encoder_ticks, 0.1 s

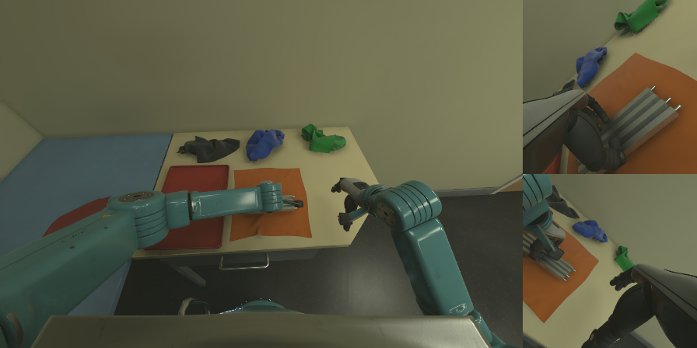R joints 3 22 -12 138 9 -95 24, 382 -223 953, 0 0 -100, 100 0 0, 96, tips 15 -12 123, 21 106 124, 4 106 125. L joints 56 4 -90 75 17 -76 91, 475 -23 815, -4 -1 -100, -99 -13 4, 16, tips 17 -25 106, 17 -69 107, 7 -44 74. Torso joints 378. Base. Head 0 52. Camera 121 0 1428, 62 0 -78, 0 -100 0
2085,2297,1911,3614,2153,965,2321,96,15,-12,123,21,106,124,4,106,125,2681,2093,1025,2896,2245,1188,3081,16,17,-25,106,17,-69,107,7,-44,74,378,0,0,2048,2048,2634

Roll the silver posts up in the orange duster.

2083,2297,1911,3612,2152,968,2321,96,15,-8,124,21,103,125,4,102,125,2682,2094,1026,2899,2246,1186,3080,20,17,-20,106,17,-73,107,7,-44,74,378,0,0,2048,2048,2634
